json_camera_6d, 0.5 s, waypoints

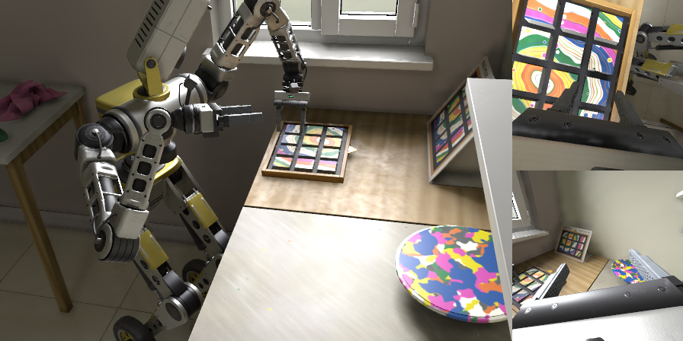R -10 -129 1218, 98 -10 18, 19 25 -95, 110. L 112 -138 1774, -5 99 15, -97 -8 22, 66. Base. Camera 946, -6 -83 -56
{"right": {"position": [-0.010, -0.129, 1.218], "rotation": [-0.049, -0.963, -0.263, 0.195, 0.249, -0.949], "gripper": 0.110}, "left": {"position": [0.112, -0.138, 1.774], "rotation": [-0.233, 0.138, -0.963, -0.971, -0.081, 0.224], "gripper": 0.066}, "base": [0.000, 0.000, 0.000]}

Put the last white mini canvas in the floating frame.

{"right": {"position": [-0.011, -0.128, 1.218], "rotation": [-0.049, -0.963, -0.263, 0.195, 0.249, -0.949], "gripper": 0.110}, "left": {"position": [0.107, -0.209, 1.725], "rotation": [-0.230, 0.136, -0.964, -0.972, -0.085, 0.220], "gripper": 0.090}, "base": [0.000, 0.000, 0.000]}
